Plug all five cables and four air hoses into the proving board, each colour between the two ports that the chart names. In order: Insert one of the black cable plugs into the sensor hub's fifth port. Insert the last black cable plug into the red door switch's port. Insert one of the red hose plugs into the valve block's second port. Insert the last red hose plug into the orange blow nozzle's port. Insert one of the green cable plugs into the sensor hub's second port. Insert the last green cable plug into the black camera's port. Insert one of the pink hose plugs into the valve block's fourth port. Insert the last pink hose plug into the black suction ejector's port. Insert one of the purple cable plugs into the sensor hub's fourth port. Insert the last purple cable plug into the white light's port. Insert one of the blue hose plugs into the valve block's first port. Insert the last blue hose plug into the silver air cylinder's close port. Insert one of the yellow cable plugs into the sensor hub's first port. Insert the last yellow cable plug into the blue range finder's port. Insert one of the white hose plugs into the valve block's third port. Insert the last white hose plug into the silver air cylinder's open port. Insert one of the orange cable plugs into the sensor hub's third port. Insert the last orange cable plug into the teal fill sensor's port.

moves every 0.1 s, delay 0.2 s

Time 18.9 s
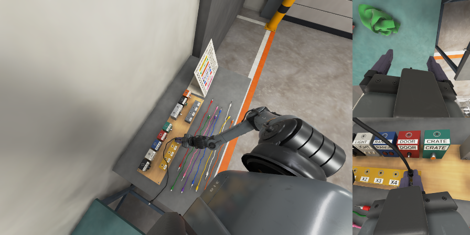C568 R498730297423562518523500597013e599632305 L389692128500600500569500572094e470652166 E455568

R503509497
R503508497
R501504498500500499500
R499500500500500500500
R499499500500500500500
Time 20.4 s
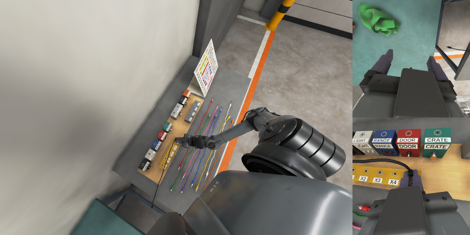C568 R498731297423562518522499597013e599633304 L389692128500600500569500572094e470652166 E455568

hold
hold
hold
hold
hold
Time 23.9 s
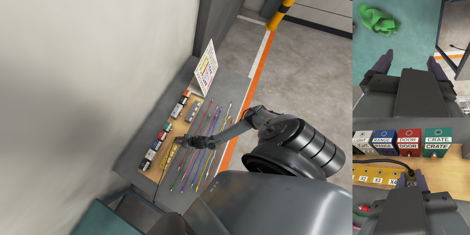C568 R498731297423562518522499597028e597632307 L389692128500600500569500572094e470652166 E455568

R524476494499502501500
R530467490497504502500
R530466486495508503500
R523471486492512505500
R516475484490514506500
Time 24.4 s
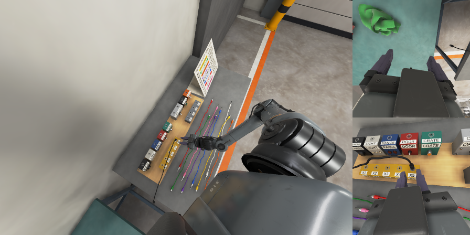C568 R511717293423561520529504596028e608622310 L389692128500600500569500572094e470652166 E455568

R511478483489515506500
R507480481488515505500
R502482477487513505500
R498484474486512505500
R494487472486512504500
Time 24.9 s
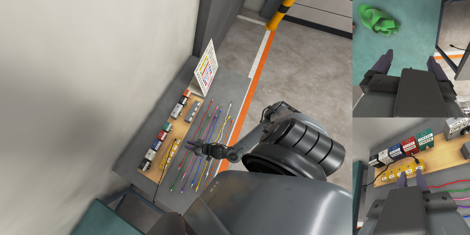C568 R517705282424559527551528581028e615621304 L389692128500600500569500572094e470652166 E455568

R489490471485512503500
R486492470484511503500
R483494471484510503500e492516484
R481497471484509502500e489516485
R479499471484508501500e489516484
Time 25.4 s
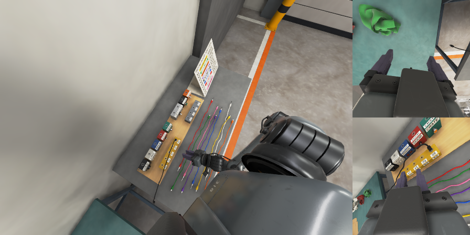C568 R512699268426563526564550558028e615627296 L389692128500600500569500572094e470652166 E455568

R479500470483507500500e488515484
R478500470482506500500e487514486
R477500471482506499500e486514487
R478501470482505498500e485513488
R478501469482504497500e484512489
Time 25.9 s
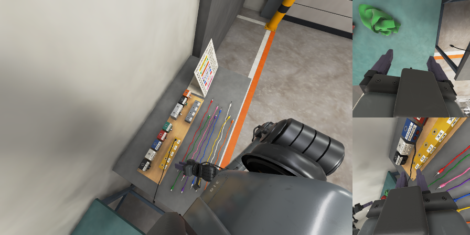C568 R500699251429569515570565529028e608636287 L389692128500600500569500572094e470652166 E455568

R478501470482504495500e483512491
R478501471482504494500
R478502471482503494500
R479504471482502493500
R480505471483502492500
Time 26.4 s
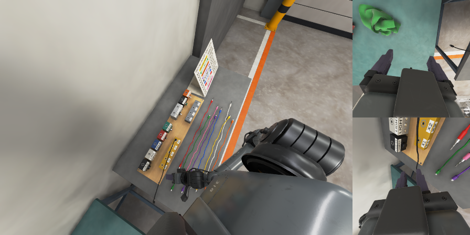C568 R488700234436577496577564499028e599643280 L389692128500600500569500572094e470652166 E455568

R480506472484501491500
R481507473484501490500
R482508475484501489500e478509466
R483511476485501488500e474507461
R483513478485501487500e470505456
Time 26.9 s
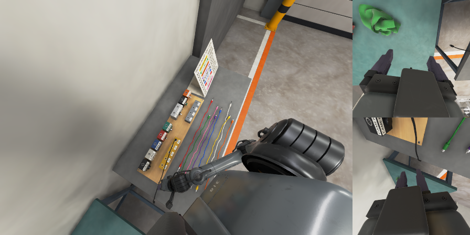C568 R477703218450582473586546479028e589648269 L389692128500600500569500572094e470652166 E455568

R485516480486501486500
R487519483487501485500
R488523487488501486500
R489528491490501487500
R492527495493501490500e467499500
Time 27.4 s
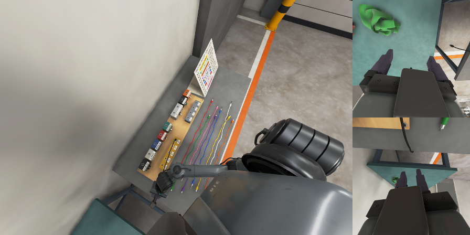C568 R468709202472582451593511466028e568645237 L389687124500600500570500571094e470647161 E455568

R495520499496500495500e480501510
R498513502e491501508
hold
hold
hold
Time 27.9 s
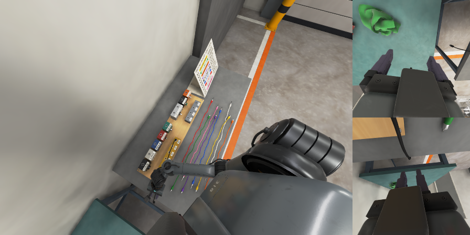C568 R465719201480581445594500465028e557645239 L389687124500600500570500571094e470647161 E455568

hold
R500514500
R500528500
R500533501
R499531501e485500514
R500523500e487500514
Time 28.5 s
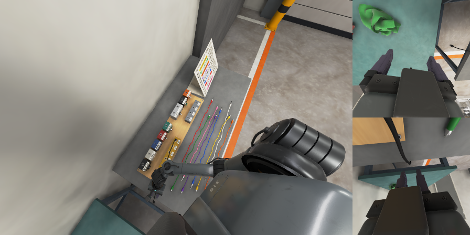C568 R465725201480581445594500465028e555646241 L389687124500600500570500571094e470647161 E455568

R500514502e492499510
R501507500e496500505
hold
hold
R500499500500500500472
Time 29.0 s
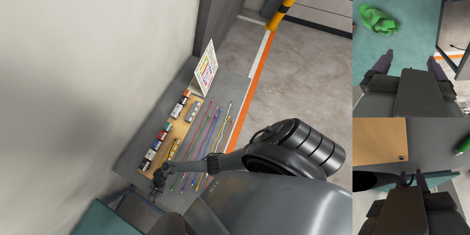C568 R465741206480581445594500467028e548650252 L389692128500600500569500572094e470652166 E455568

hold
hold
hold
hold
hold
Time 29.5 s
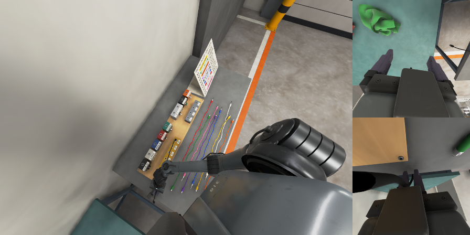C568 R465736201480581445594500465008e549645246 L389687124500600500570500571094e470647161 E455568

hold
hold
hold
hold
R500488502499501502500
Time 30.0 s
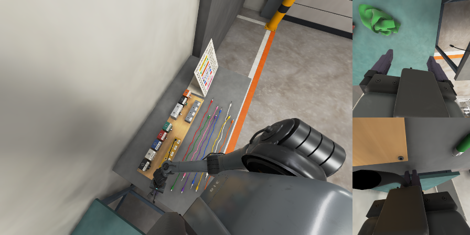C568 R465736201480581445594500465008e549645246 L389687124500600500570500571094e470647161 E455568

R500476503498501505500
R502468504497501510500
R501462506496501515500
R502458507495501517500e536501501
R502454507494501516500e534499502
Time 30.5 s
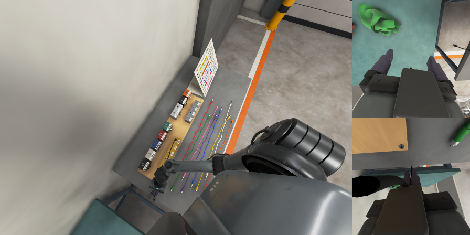C568 R465726202472577443593507464008e558647245 L389687124500600500570500571094e470647161 E455568

R504451509494502515500e532498500
R507450510495502513500e532497499
R513452513496502511500
R518457516497501508500
R527479521497501505500
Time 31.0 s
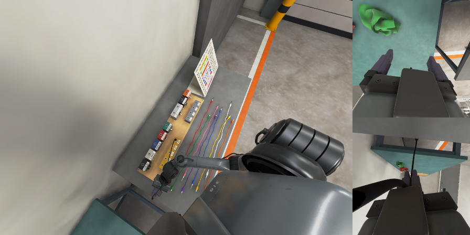C568 R468703212449559437586531460008e580650251 L389692128500600500569500572094e470652166 E455568

R533504525498502503500
R532522528499502499500
R527533529500502496500
R522538530501502494500
R521540529502502491500
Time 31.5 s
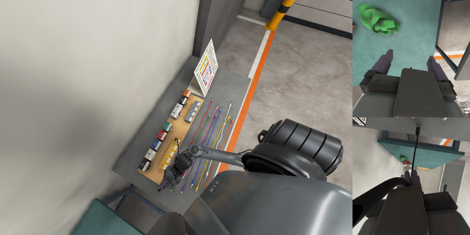C568 R483694219444554438583534455008e594642249 L389687124500600500570500571094e470647161 E455568

R520541528503501488500
R519541527504501485500
R518539527504502484500
R517536525505502483500
R515532522505501484500
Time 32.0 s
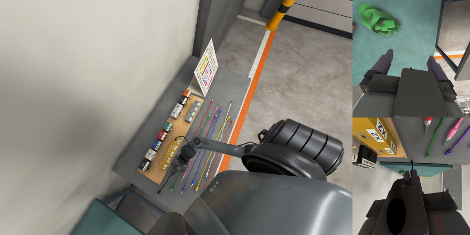C568 R495718236455568442587518453008e592643260 L389687124500600500570500571094e470647161 E455568

R512528519504501486500
R509521515503501491500
R506514510501500496500
R503507504
hold
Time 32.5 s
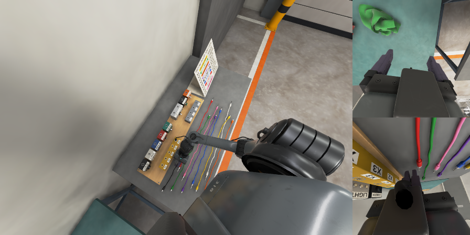C568 R502733246471580448588501452008e587644264 L389687124500600500570500571094e470647161 E455568

R500500500
hold
hold
hold
R503500511500504500500
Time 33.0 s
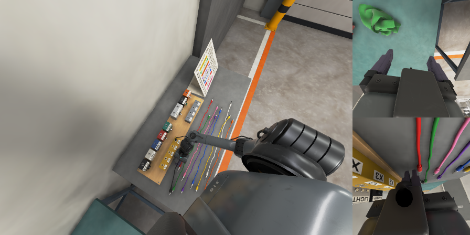C568 R502735247472581448588500452008e586645265 L389687124500600500570500571094e470647161 E455568

R506500522500508500500
R508500526501509500500
R506500524501508500500
R505500519500507500500
R504500515500505500520
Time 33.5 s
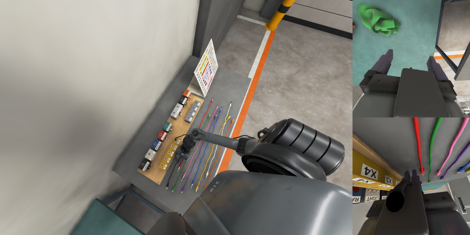C568 R505735255467581451583500444008e589644266 L389687124500600500570500571094e470647161 E455568

R502500508
hold
hold
R500498498
R498491492499499500500
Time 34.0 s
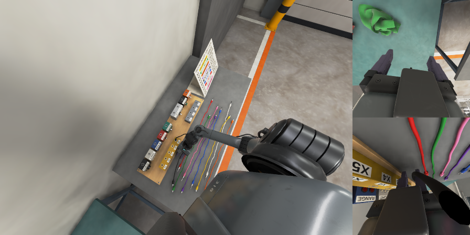C568 R506735262464581454578500438028e591643267 L389687124500600500570500571094e470647161 E455568

R494484484498498501500
R489483470496493502500
R487486458494488503500
R485489455493486504500
R486491455493485504500
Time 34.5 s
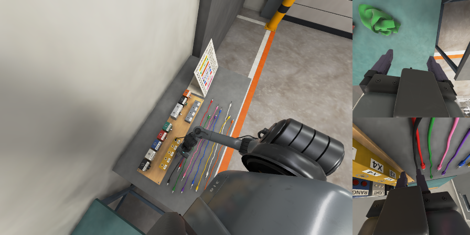C568 R504729254465579449582499442028e591643265 L389687124500600500570500571094e470647161 E455568

R487493457493486504500
R488496461494488503500
R491501472496493502500
R495504485499497501500
R499503494500499500500
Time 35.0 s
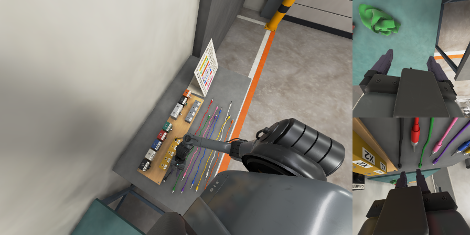C568 R496725228476569431594500467028e577647262 L389687124500600500570500571094e470647161 E455568

hold
hold
hold
R490503497500506500493
R480506494500513500500
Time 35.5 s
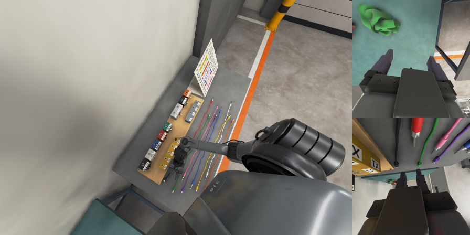C568 R495726225477568431595500468028e576647261 L389687124500600500570500571094e470647161 E455568

R477508491500515500500
R477510491500515500500
R478512494500515500500
R482514495500514500500
R490512497501509500500
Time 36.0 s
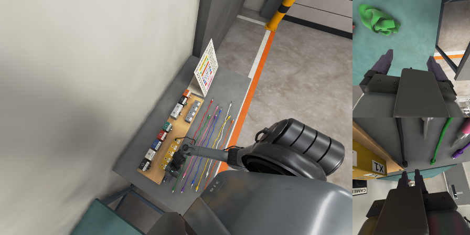C568 R484730222461568438585500447021e576647254 L389687124500600500570500571094e470647161 E455568

R498509498
R505504496e503499501
R509501493e508499500
R508501494
R504504497
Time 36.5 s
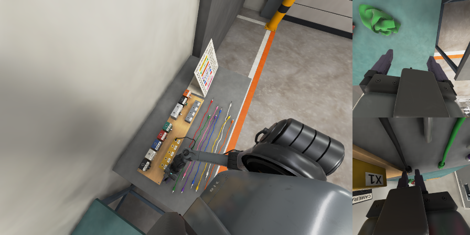C568 R481740224455568442579500439021e575651255 L389692128500600500569500572094e470652166 E455568

R502508499
R502512498
R502509498500500500479
R500500500500500500500
hold
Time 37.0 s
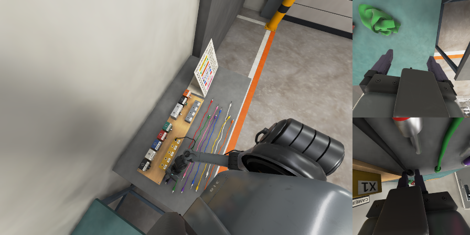C568 R483742224455569442579500439021e575651255 L389692128500600500569500572094e470652166 E455568

hold
R500500500500500500507
hold
hold
hold
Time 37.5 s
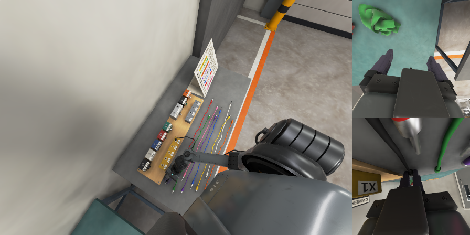C568 R482742223455568442579500439018e575651255 L389692128500600500569500572094e470652166 E455568

hold
hold
hold
hold
hold
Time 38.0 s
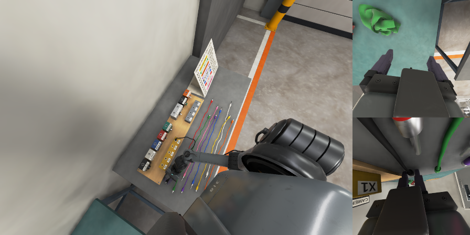C568 R482742223455568442579500439020e575651255 L389692128500600500569500572094e470652166 E455568

hold
hold
hold
hold
hold
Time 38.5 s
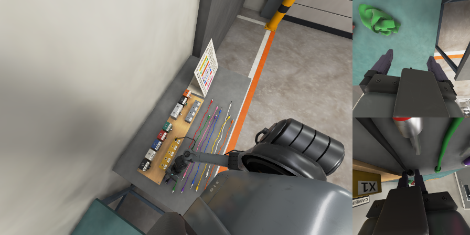C568 R482742223455568442579500439020e575651255 L389692128500600500569500572094e470652166 E455568

hold
hold
hold
hold
hold
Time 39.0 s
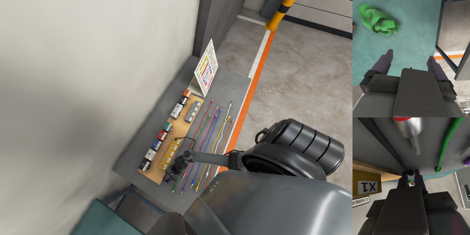C568 R482742223455568442579500439020e575651255 L389692128500600500569500572094e470652166 E455568

hold
hold
hold
hold
hold
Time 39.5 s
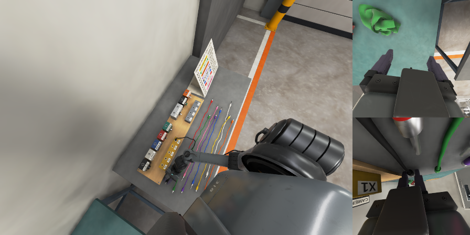C568 R482742223455568442579500439020e575651255 L389692128500600500569500572094e470652166 E455568

hold
hold
hold
hold
hold
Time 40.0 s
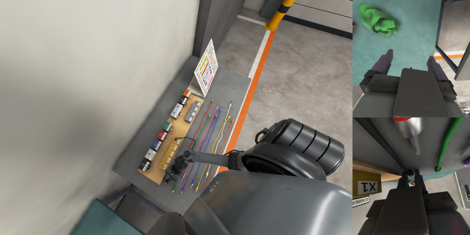C568 R482742223455568442579500439020e575651255 L389692128500600500569500572094e470652166 E455568

hold
hold
hold
hold
hold
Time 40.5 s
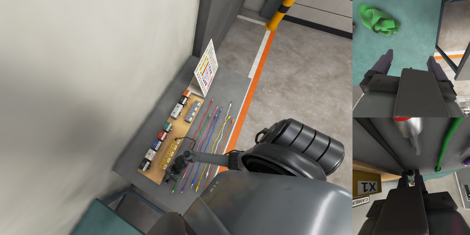C568 R482742223455568442579500439020e575651255 L389692128500600500569500572094e470652166 E455568

hold
hold
hold
hold
hold
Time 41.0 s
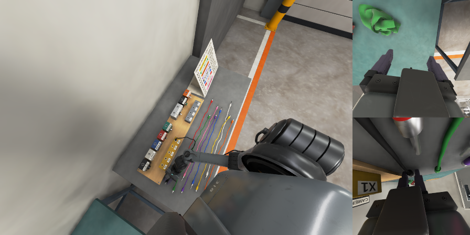C568 R482742223455568442579500439020e575651255 L389692128500600500569500572094e470652166 E455568

hold
hold
hold
hold
hold
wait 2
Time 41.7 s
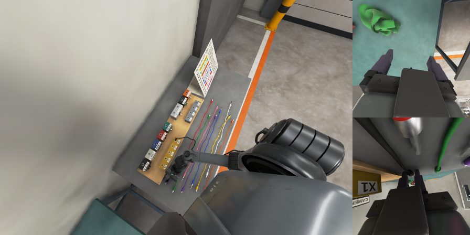C568 R482742223455568442579500439020e575651255 L389692128500600500569500572094e470652166 E455568

R500500500500500500480
hold
hold
hold
hold
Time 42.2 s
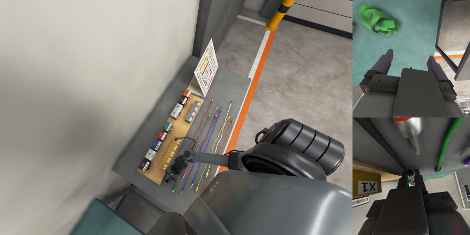C568 R482742223455568442579500439020e575651255 L389692128500600500569500572094e470652166 E455568

hold
hold
hold
R500487500500499501500
R500474501501497502500
R501470502504492505500
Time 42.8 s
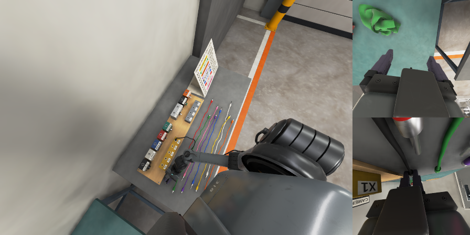C568 R482742223455568442579500439013e575651255 L389692128500600500569500572094e470652166 E455568

R500469502506487508500
R499472504506486510500
R498476506507487511500
R499479508508487511500
R498480509509487510500
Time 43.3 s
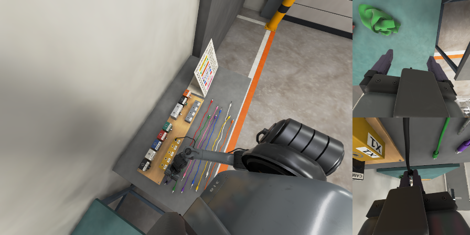C568 R482726225457568440587514454013e581651258 L389692128500600500569500572094e470652166 E455568

R497480512510488510500
R497481514510489511500
R497483517511490511500
R497484520512490511500
R496485522513491511500
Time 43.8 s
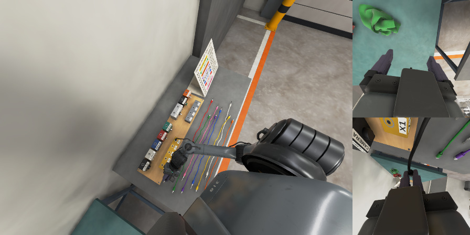C568 R481715231457570443590539480013e584650265 L389692128500600500569500572094e470652166 E455568

R495488524513492510500
R495490526514493510500
R494492528515494510500
R495494529516495509500e509495515
R495495530516496508500e509494514
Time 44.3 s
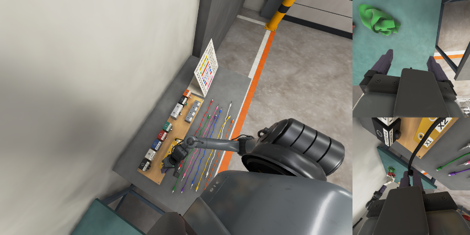C568 R479707243451573453581559507013e588648274 L389692128500600500569500572094e470652166 E455568

R495497530517497507500e509495511
R495499530518497506500
R495499530518498505500
R495499530518499504500
R495500529519499503500
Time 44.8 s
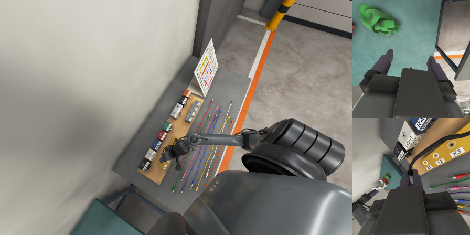C568 R476700257442578476569563535013e595640276 L389687124500600500570500571094e470647161 E455568

R496501530519499502500
R496501530519500501500
R496502529519500500500
R497503527519500499500
R497502527519500498500
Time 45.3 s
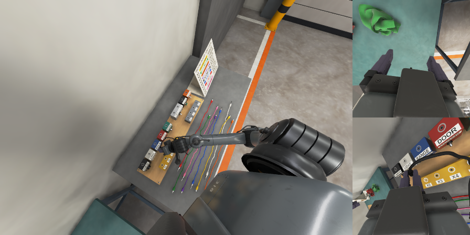C568 R474700272439579501566551555013e596639279 L389687124500600500570500571094e470647161 E455568

R497502527519500497500
R497503526519500496500
R498504525518501495500
R498505525518501494500
R497511528516500494500
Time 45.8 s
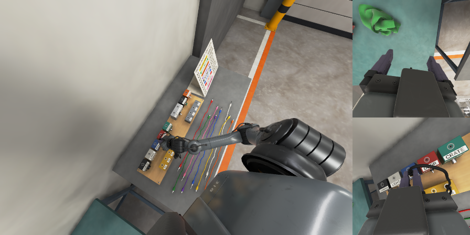C568 R472702288443576531568522570013e588640283 L389687124500600500570500571094e470647161 E455568

R496517528513500495500
R497517518507500497500
R499514506502500499500
R501509501
hold
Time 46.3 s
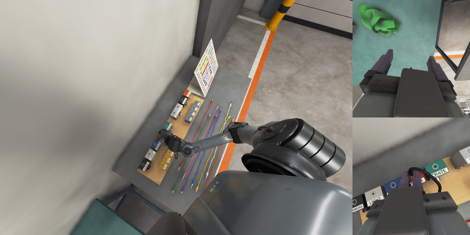C568 R471709301449572548569500573013e581641285 L389687124500600500570500571094e470647161 E455568

hold
hold
R500506500e497500501
R500512500e495500500
R499510500
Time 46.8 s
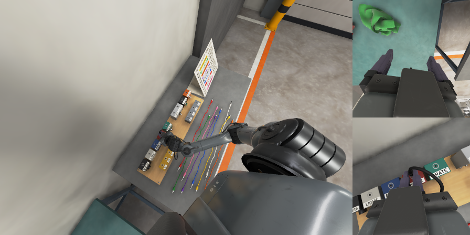C568 R471712301449572548569500573013e580642284 L389687124500600500570500571094e470647161 E455568

R500507499
R501506500500500499500
R501506500
hold
R500504499499500500500
